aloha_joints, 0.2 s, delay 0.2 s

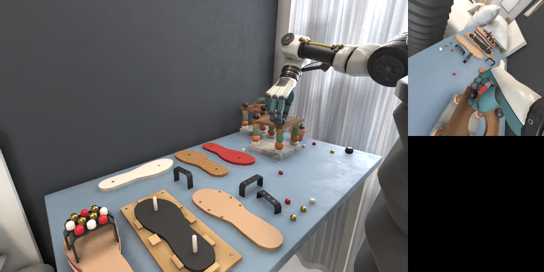R joints 35 31 66 64 -108 -91, 477 -374 147, 0 1 -100, 1 100 1, 27, tips 15 26 124, 24 68 125, 6 68 125, -10 39 65, -21 39 59. Torso joints 439. Base. Camera 128 296 346, 70 -63 -33, -68 -73 -4
[0.614, 0.536, 1.151, 1.117, -1.881, -1.591, 0.28, 0.015, 0.026, 0.124, 0.024, 0.068, 0.125, 0.006, 0.068, 0.125, -0.010, 0.039, 0.065, -0.021, 0.039, 0.059, 0.439, 0.000, 0.000, 0.000]

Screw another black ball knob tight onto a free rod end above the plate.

[0.620, 0.533, 1.141, 1.110, -1.884, -1.596, 0.28, 0.015, 0.026, 0.124, 0.024, 0.067, 0.125, 0.006, 0.068, 0.125, -0.010, 0.041, 0.066, -0.021, 0.039, 0.059, 0.439, 0.000, 0.000, 0.000]
